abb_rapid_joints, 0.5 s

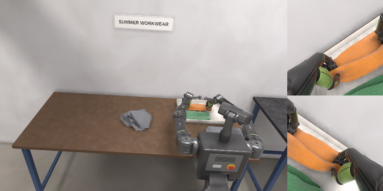R joints 90 14 -86 44 67 -57 38, 734 -115 23, 6 8 -100, 100 -2 6, 12, tips 16 40 120, 21 65 124, 4 68 124, -12 70 121, -27 72 110. L joints 86 3 -68 31 55 -59 30, 745 72 24, 5 -10 -99, -100 1 -6, 16, tips 16 -37 120, 20 -64 124, 4 -72 124, -13 -71 121, -28 -73 109. Torso joints 240. Base. Camera -948 496 1154, 85 0 -52, 3 -100 5
T_ROB_R: MoveAbsJ [89.9,13.5,-85.9,44.0,67.2,-56.6,38.4], vmax, fine, tool0;
T_ROB_R: g_MoveTo 11.7;
T_ROB_R: Set_thumb [16.4,39.9,120.0];
T_ROB_R: Set_index [20.9,64.8,123.9];
T_ROB_R: Set_middle [4.1,68.3,123.9];
T_ROB_R: Set_ring [-12.3,69.8,121.3];
T_ROB_R: Set_little [-27.2,72.0,109.6];
T_ROB_L: MoveAbsJ [85.6,3.3,-67.5,31.4,55.0,-59.0,30.0], vmax, fine, tool0;
T_ROB_L: g_MoveTo 15.8;
T_ROB_L: Set_thumb [16.5,-37.0,120.4];
T_ROB_L: Set_index [20.4,-63.7,123.5];
T_ROB_L: Set_middle [4.1,-71.9,124.0];
T_ROB_L: Set_ring [-12.8,-71.3,121.4];
T_ROB_L: Set_little [-27.5,-72.8,109.3];
Set_torso [239.6];
Set_base [0.0,0.0,0.0];

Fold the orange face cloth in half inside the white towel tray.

T_ROB_R: MoveAbsJ [89.9,13.4,-85.9,43.7,67.3,-56.5,38.2], vmax, fine, tool0;
T_ROB_R: g_MoveTo 49.1;
T_ROB_R: Set_thumb [15.4,15.9,124.0];
T_ROB_R: Set_index [20.9,79.2,125.6];
T_ROB_R: Set_middle [4.1,78.9,125.8];
T_ROB_R: Set_ring [-12.3,78.3,121.3];
T_ROB_R: Set_little [-27.2,79.0,109.6];
T_ROB_L: MoveAbsJ [85.6,3.1,-67.5,31.1,55.0,-58.8,29.8], vmax, fine, tool0;
T_ROB_L: g_MoveTo 50.5;
T_ROB_L: Set_thumb [14.9,-11.4,124.9];
T_ROB_L: Set_index [21.4,-76.7,125.5];
T_ROB_L: Set_middle [4.1,-76.9,125.0];
T_ROB_L: Set_ring [-12.5,-77.6,121.4];
T_ROB_L: Set_little [-27.5,-78.3,109.4];
Set_base [-0.1,-0.1,0.0];
